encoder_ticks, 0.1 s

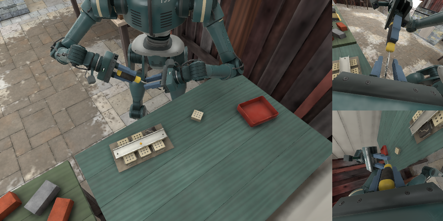R joints 35 42 -29 121 100 -69 -136, 384 -54 249, 1 90 -44, 17 -44 -88, 28. L joints 31 32 -31 118 -87 69 -39, 387 11 220, -2 -92 -40, -100 2 0, 28. Torso joints 425. Base. Camera 964 131 837, -59 -5 -81, -8 100 0
2444,2525,1717,3427,3181,1267,500,28,2398,2414,1699,3387,1054,2834,1601,28,425,0,0,2048

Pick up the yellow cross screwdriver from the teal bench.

2443,2525,1718,3427,3182,1267,499,0,2398,2414,1699,3387,1054,2834,1602,30,425,0,0,2048
